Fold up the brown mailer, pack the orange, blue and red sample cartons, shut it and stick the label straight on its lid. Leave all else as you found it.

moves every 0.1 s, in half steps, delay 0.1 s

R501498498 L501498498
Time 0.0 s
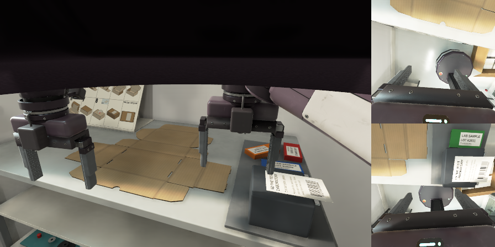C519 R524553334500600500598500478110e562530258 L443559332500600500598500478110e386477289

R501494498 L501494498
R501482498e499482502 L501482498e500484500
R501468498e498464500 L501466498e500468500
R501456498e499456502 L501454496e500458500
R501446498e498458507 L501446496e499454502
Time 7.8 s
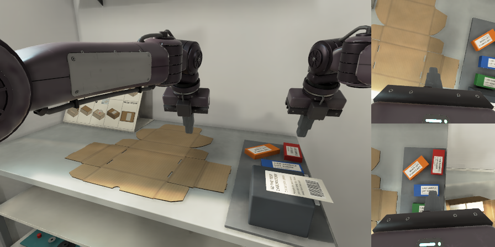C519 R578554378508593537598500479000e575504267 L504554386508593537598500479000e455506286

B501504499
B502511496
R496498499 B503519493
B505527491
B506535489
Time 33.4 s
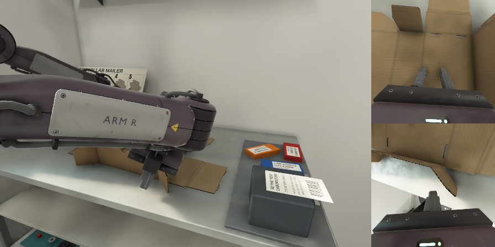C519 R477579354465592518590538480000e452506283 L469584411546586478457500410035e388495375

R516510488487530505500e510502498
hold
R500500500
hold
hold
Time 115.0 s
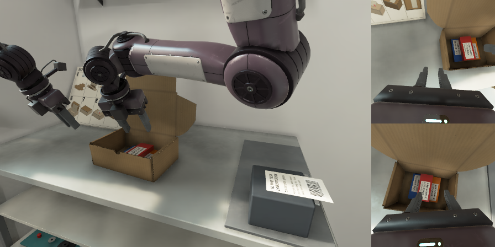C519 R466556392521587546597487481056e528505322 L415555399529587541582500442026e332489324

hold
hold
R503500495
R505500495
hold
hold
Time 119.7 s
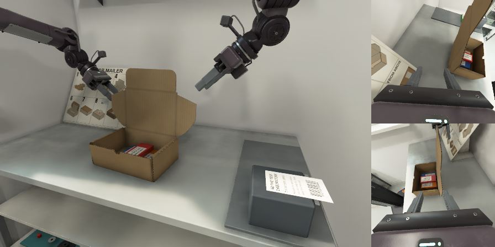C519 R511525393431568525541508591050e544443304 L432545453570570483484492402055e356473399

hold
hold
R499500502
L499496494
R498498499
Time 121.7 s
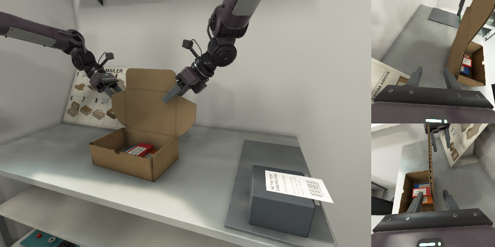C519 R487537412431568525541508591050e535453323 L441547448570570482482492402055e357476397

R501498498500500500460
R500498498500500500460
hold
hold
R500498498500500500462
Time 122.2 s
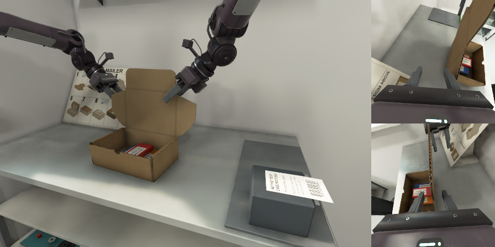C519 R487537412431568525541508591024e535453323 L441547448570570482482492402055e357476397

hold
hold
hold
hold
hold
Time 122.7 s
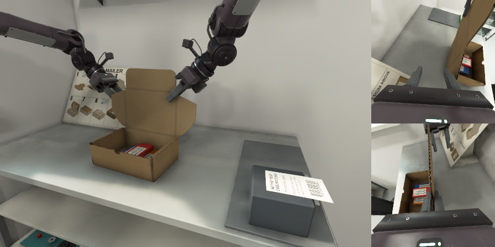C519 R487537412431568525541508591003e535453323 L441547447570570482482492402055e357476397

hold
L498498492
L490496476
L483496457
L483494447
L490492443500504498500
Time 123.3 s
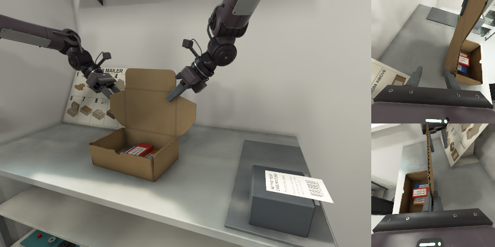C519 R487537412431568524540508591002e535453324 L438547442569570482482492402055e348480393

L507494445500512498500
L523496449500520498500
L538496452500524498500
L543496459498526499500
L547498464498524499500
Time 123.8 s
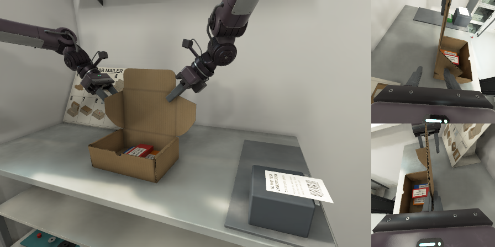C519 R487537411430568523539509592003e535452324 L443546429567569472468493406055e351480394

L547498472500518498482
L533498484500510498500
L514496499500502500463
L503498503500500500500
L501498506500500498460
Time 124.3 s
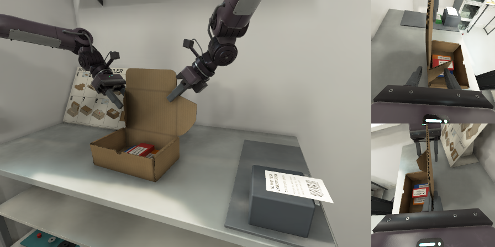C519 R488537412431568525541508591002e535453323 L451546425563568464457492410052e359479396

L503498505500500500460
L503498505502500500469
L502498501
L500498498500500500500
hold
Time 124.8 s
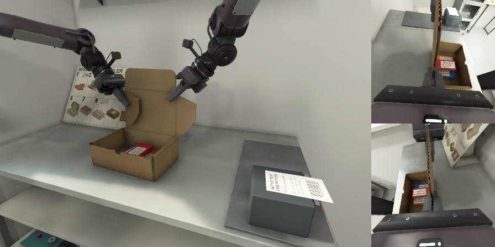C519 R487537412431568525541508591002e535453323 L451546427564568464457492410005e361479397

hold
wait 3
R499498494 L499496496
hold
hold
hold
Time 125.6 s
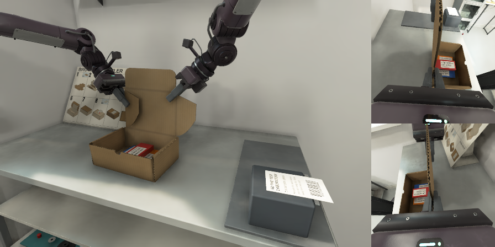C519 R487537411431568525541508591002e535453323 L451546426564568463457492410005e361479397

R497498497500500500540
R497498497500500500540
R497498497500500500540
R498498499500500500540
R500498498500500500540
R499500496500500500540
R499500496500500500540
R500498498500500500530
L497498497
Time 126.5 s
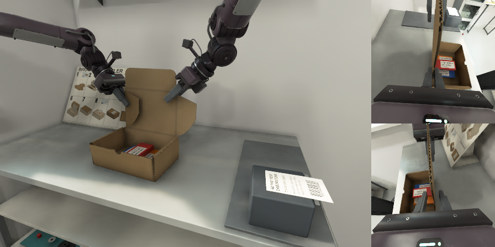C519 R487537411431568525541508591042e535453323 L452546427564568464457492410005e361479397

hold
R503494495500500500512
R531472484
R562452477
R575460494
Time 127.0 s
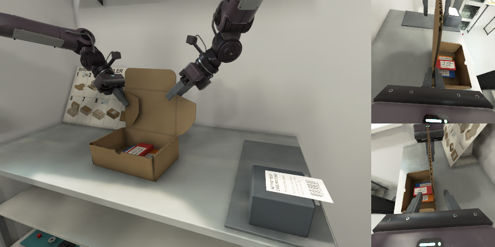C519 R494532409431568525541508591054e538449319 L451546427564568464457492410005e360479397

R571480522500502500500
R561508539500506500500
R549534540500512498500
R533558517500524498500
R518566489500532498500
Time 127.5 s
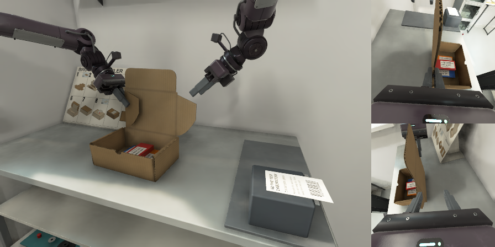C519 R510537417434568532550508586054e535453324 L451546427564568464457492410005e360479397

R508556467500530498500
R498540459500524498500
R485520454500512498500e518508456
R470504454e516494465
R454502462500492500500
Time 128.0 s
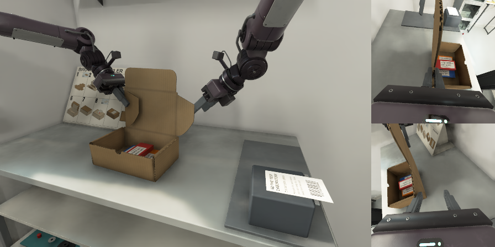C519 R509545407441569542564508576054e541457310 L451546426564568464457493410005e360479397

R442502471500482500500
R433502485500476502500
R433498502500472502500
R435498514500474502500
R443498520502480501482
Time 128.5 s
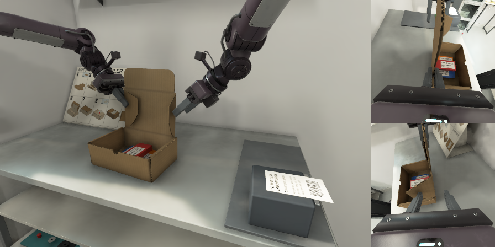C519 R493546405433568529547509588054e538457316 L451546426563568463456492411005e361478397

R464500515502488500500
R485498508500494500464
R499496504
R501498504500500500460
R503500505500502500460
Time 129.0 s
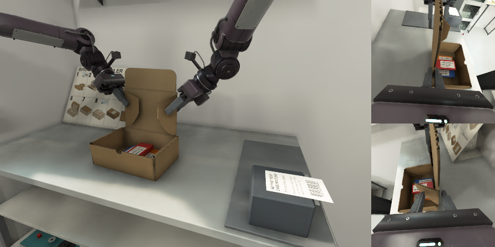C519 R489546408431568526542508590029e535458321 L451546427564568464457492410005e360479397

R501500506500502500471
hold
hold
hold
hold
hold
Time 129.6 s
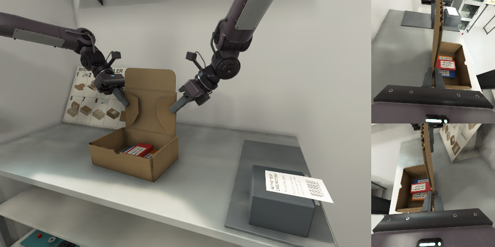C519 R490546409431568525542509590005e535458322 L451546427563568463456492410005e360479397

L500498498500498500540
L500498498500498500540
L501498498500498500540
L501498498500498500540
L499498496500498500532
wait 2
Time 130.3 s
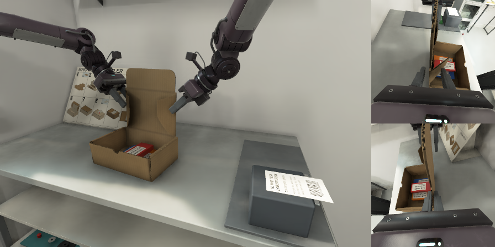C519 R490546409431568526543509590004e535458322 L451545426564568464457492410050e360479397

hold
L483482506500500500504e496482509
L456452521e471456517
L440430533e460436522
L439426535e468430522
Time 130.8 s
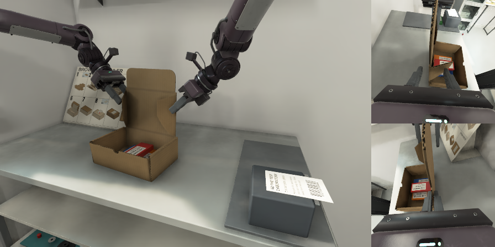C519 R490546409431568526543509590004e535458322 L445539430564568464457492410054e353471399

L470434544e509430527
L518448559e574434535
L559458549e602446531
L584466517e590468515
L591474484e567488504
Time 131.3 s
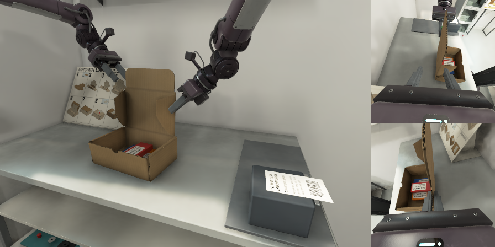C519 R490546409431568526542509590004e535458322 L451523443564568464457492410054e366456406

L590478462
L589484452
L589494450
L574496449
L546496446
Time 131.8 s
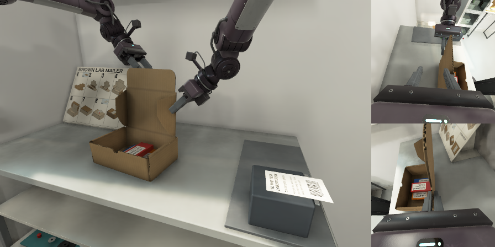C519 R490546409431568526543509590004e535458322 L475520432564568464457492410054e377458405

L515498443
L488502443
L475512446
L476530450
L482550459
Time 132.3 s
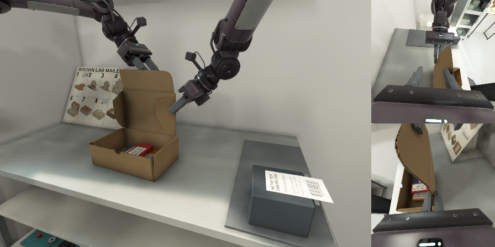C519 R489546408431568525541508591006e535458322 L475521419564568465458493410053e366465403

L487564472
L489558482491500504487
L490540484478500511500
R498498499500502500500 L491522488478500511500
hold
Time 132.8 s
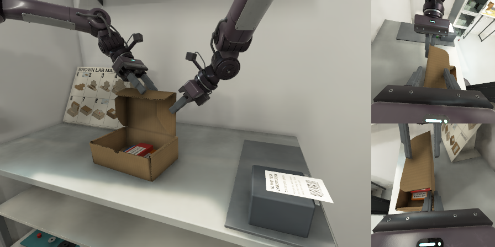C519 R490546409431568526542508590004e535458322 L472533413560566455458478412049e370469402

hold
hold
hold
R500498500
hold
hold
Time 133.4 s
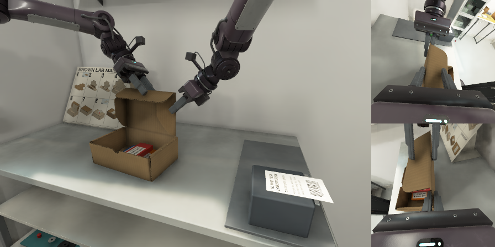C519 R489546409431568526542508591004e535458322 L472533413560566455459478412042e370469402

R496498491511506493500 L488504486508506498500
R491498482524510488500 L481508474515510494500
R488500476530508487500 L477512466518506491500
R488500476530504487500 L477514466520502491500
R489502478528502487500 L478518470518500491500
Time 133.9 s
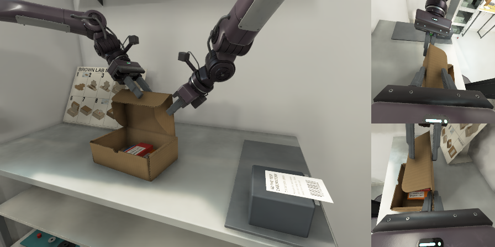C519 R487546404440568543545485588004e540459309 L469534407563568462454493412042e360472400

R489504482528500487500e510502465 L481520472518500491500
R489506482528500487500e507504469 L481522472518500491500
R489506480528500487500e505510470 L481524472518500491500
R489508478528500487500e503514470 L481526472522500490500
R489510480528500487500e500518475 L481528472526500490500
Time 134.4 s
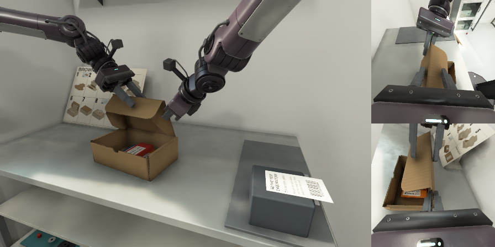C519 R485548399449561560540455580004e543461299 L465539400570567475455514412042e346476395

R489510480528500487500e499516480 L483528473528500487500
R489512480528500487500 L483530473530500487500
R489512482528500487500 L484530477530500487500
R489514482528500489500 L484532477530500487500
R490516484528500489500 L487532479530500487500
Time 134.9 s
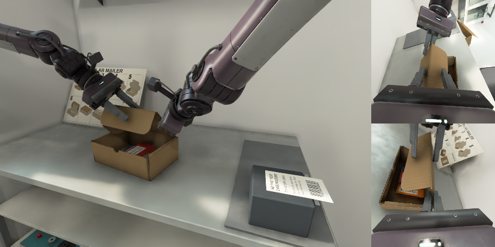C519 R482552394457549576532430564004e542467294 L461546393579561492459543420042e335480387

R490516484528500487500 L487534481530500487500
R490518486528500487500 L488534482529500485500
R491518488530500487500 L490534486529500485500
R493520487530500487500 L491536488529500485500
R493518487526500490500 L493534489528500487500
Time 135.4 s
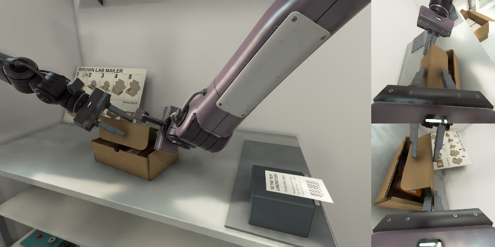C519 R481558391463532587521411541004e537477293 L459555389587549507467568435041e331486379

R494510491515500494500 L494520493517500492500
hold
L498502500502500500500
R498498499500498502500
hold
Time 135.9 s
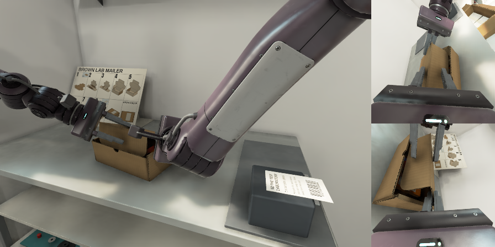C519 R480559390465528589518408535004e535480293 L458557388589545511469574441041e331487377

L500500500497500503500
L498496499482502511500
R498498499 L498492499467504518500
L498492499460504522500
L496490499459504524500
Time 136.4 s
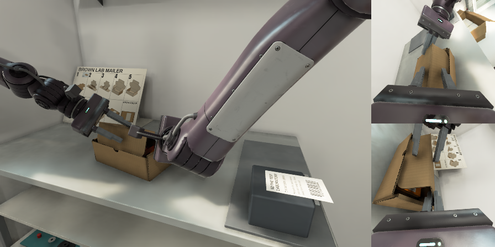C519 R480559390465527589518408535004e535480293 L458556388583556498460556428041e332484381

L493490498457506525500
R500498498502500500514 L493488496461506524500
L495492495475502516500
hold
L497498497
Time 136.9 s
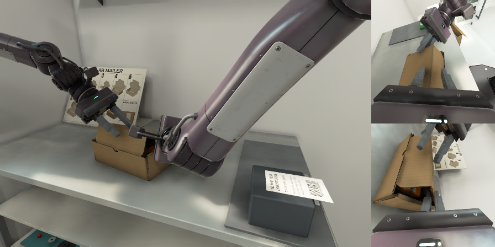C519 R480559390464527589518408535018e535480293 L457554388572566479451528417041e338481387

R499496496
R507492478
R517486459
R520484448e518474473
R520484446
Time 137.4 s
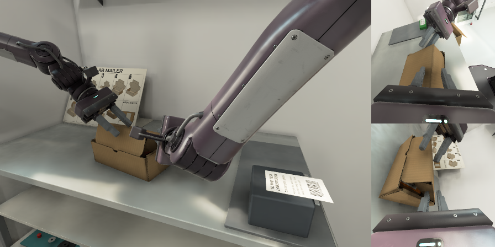C519 R483557382464527589518408535018e538477288 L457554387572566479451528417041e337481387

R519482450
R522486447 L500502498496502501500
R542490436501508498500 L499518496483502508500
R565492427504518493500 L499534496471500517500
R574494424508520490500 L500538498466500521500
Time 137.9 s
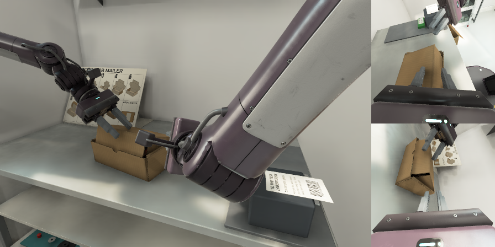C519 R494553366471527592517407533018e540470276 L457558387568567471449515415041e342483389

R574494424508522490500 L500534502468500520500
R574494422506522490500e499486469 L501530504471500517500e560502518
R573492420506522490500 L500524502475500514500
R572492423508522490500 L499512502486500510500
R572494423508522490500e489500464
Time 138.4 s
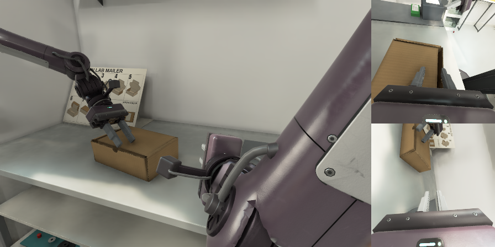C519 R517552342496522597514404523018e540466266 L458565388558567454449486415040e355484392

R577494426506520490500e486502458 L498502499
R582496429506520490503e488502466
R585498436506522490500e484512469
R589500443506522490506e483514471
R590502445506520490500e477516466
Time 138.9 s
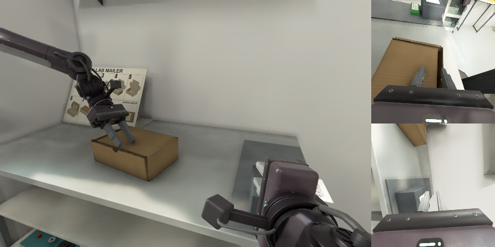C519 R539551325514517597509402516024e536467256 L458565388558567454449486415040e356484392

R588502448506520490504e475518463
R590500445506520490500e470522462
R588500448506520492500e467524467
R557500465503514495500e476518479
R519500487
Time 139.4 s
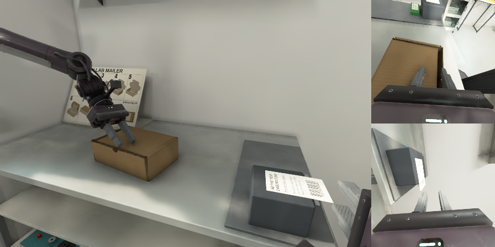C519 R561552311531511595504401510028e528472247 L458565388558567454449486415041e356484392

hold
hold
hold
hold
R496498501
R497498503
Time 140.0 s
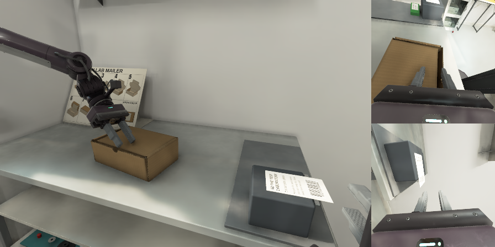C519 R562552311532511594504401510028e528472247 L458565388558567454449486415040e356484392

hold
hold
hold
R501520514
R507542529e471546499
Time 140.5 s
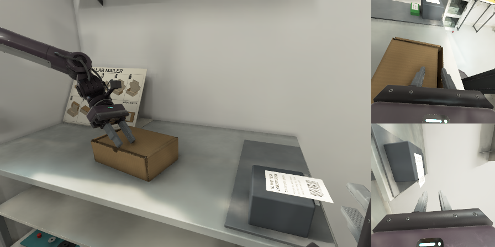C519 R562554313531511594504401510028e527474248 L458565388558567454449486415041e356484392

R508546533e462554497
R509542529e466548504
R510528533
R508514533
R508504533
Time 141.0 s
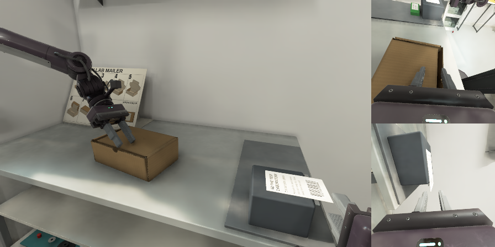C519 R565564323531511594504401510028e520486249 L458565388558567454449486415040e356484392

R510502533
R510502533
R507502529
R504500517
hold
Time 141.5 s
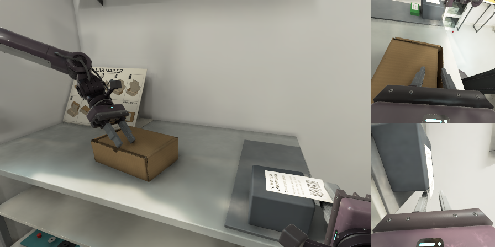C519 R568564330531511594504401510028e521487253 L458565388558567454449486415040e356484392

hold
R496498499500500500472
hold
hold
hold
hold
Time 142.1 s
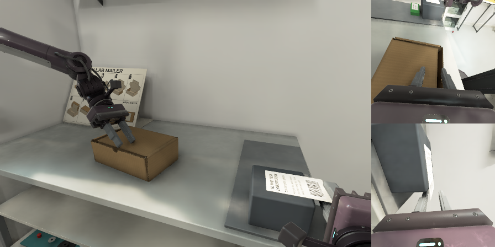C519 R568564330531511594504401510017e521487253 L458565388558567454449486415040e356484392

hold
R500496498 L496494499
R501484498 L492462502
R505468497 L486426510502500500482
R509456496 L477422522511500502500
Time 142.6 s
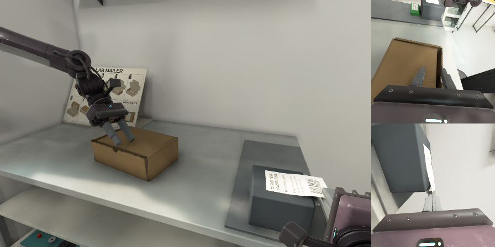C519 R569561330531511594504401510000e523484251 L456557389558568455449486415041e351481393

R509452494 L471438534517500502460
R513446495 L468458545521502503500
R513442495 L468474547524502505500
R513438495 L480488529515500503500
R513442495
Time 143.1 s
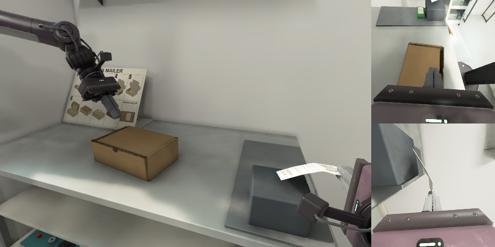C519 R572548329532511594504401510000e531468249 L449546399556576467449500414000e344473395

R507464496
hold
hold
hold
hold
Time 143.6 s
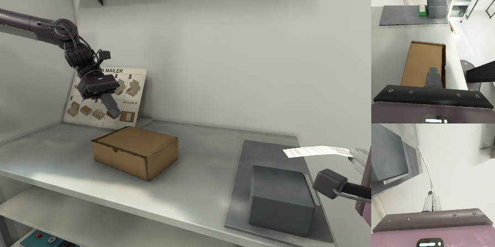C519 R574542328532511594504401510000e533464249 L449547399556576468449500414000e344473395

hold
L496500501
hold
hold
hold
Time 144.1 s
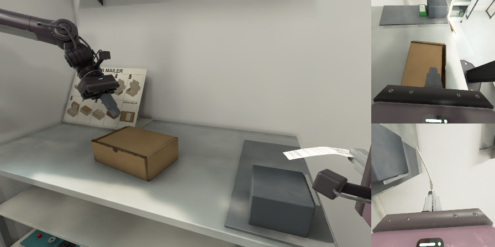C519 R574542328532511594504401510000e533464249 L449547400556576467449500414000e344473395

R464494531505482495500
R429492563508464490500
R417494574507458488500
R417494572507458486500
R416492570509458487500
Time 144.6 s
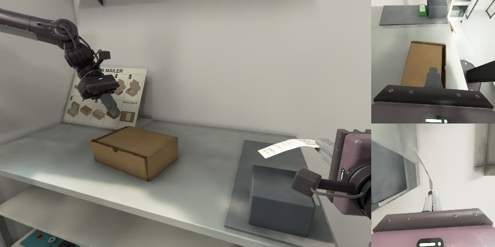C519 R557541344503504600493400504000e532470252 L449547400556576467449500414000e344473395

R416492568509458487500
R418494567507458488500
R418496567507456488500
R418494567507456486500
R417494565507458486500
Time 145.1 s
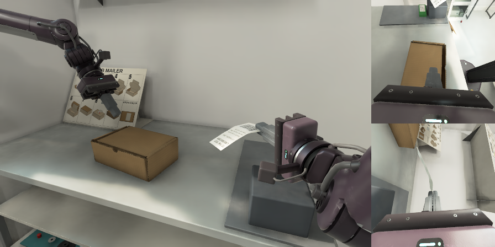C519 R537540361468497595483402491000e534476261 L449547400556577468449500414000e344473395

R419494563507458488500
R419496563507458488500
R419496563507458486500
R420496561507458486500
R420498561507460488500
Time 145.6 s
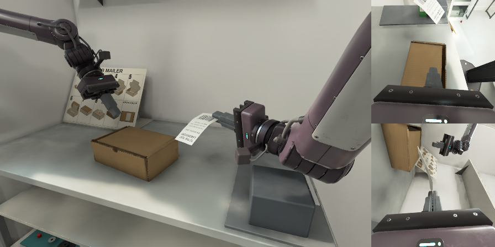C519 R515540380433497574478406476000e536479280 L449547400556576468449500414000e343473395

R420502559505464488500
R419508555504472491500
R418514551504480493500
R414520545503486495500
R414524544
